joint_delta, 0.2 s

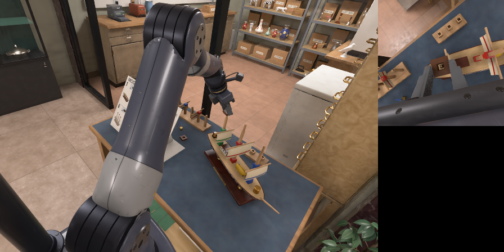R joints -22 46 67 -27 49 -121, 658 162 1050, 45 -19 -87, -38 -93 1, 31. Torso joints 576. Base. Camera 20 -192 1506, 59 52 -62, 70 -71 8

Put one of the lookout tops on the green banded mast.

R500509507494486510469 B500500500
